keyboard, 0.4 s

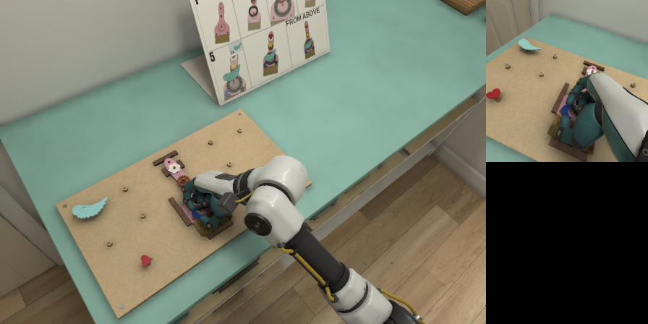R -32 656 301, -34 89 -30, -66 0 75, 11, tips 17 28 107, 19 64 109, 6 45 63, -10 43 56, -22 41 51. Base. Camera 670, 8 83 55, 100 -10 0

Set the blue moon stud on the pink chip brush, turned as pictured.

> q3 x11
